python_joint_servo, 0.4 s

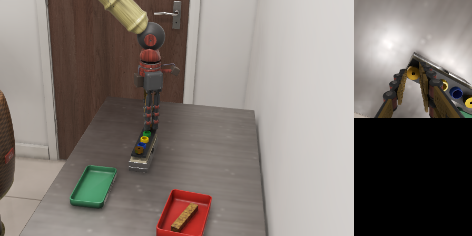R joints -5 23 31 80 0 45 157, 652 56 91, 0 0 -100, 47 -88 1, 24. Torso joints 243. Camera 821 -1221 747, -6 89 -45, 99 9 5
arm.servo_j([-0.090, 0.397, 0.538, 1.404, -0.006, 0.792, 2.748])
arm.gripper.move(0.024)
torso.move(0.243)

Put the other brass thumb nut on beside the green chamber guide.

arm.servo_j([-0.092, 0.399, 0.537, 1.402, -0.008, 0.796, 2.882])
arm.gripper.move(0.039)
